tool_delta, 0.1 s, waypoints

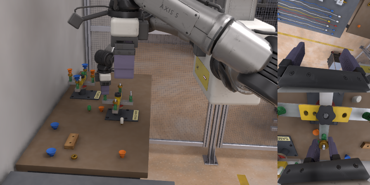R -150 606 1396, 0 100 0, 18 0 -98, 25. L -24 204 618, 0 100 0, -4 0 100, 94. Base. Camera 1592, 1 40 92, 100 -4 0

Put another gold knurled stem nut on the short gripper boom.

R501500501500500533475 L500500501 B500500500
